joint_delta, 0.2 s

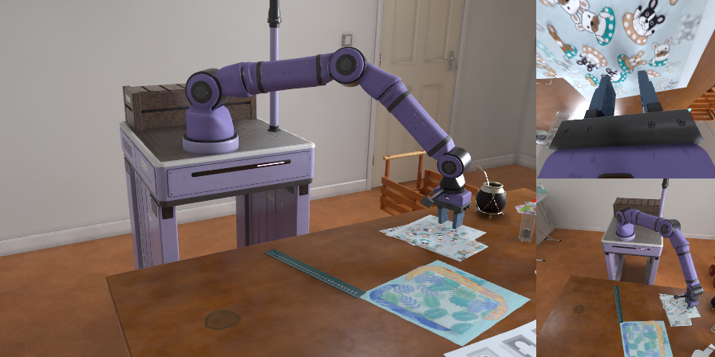R joints -49 75 -15 60 28 46 102, 806 483 796, -3 11 -99, -97 -23 1, 36. Camera 1811 -597 1397, -86 40 -32, 43 90 0

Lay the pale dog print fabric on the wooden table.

R502507499488499504502500
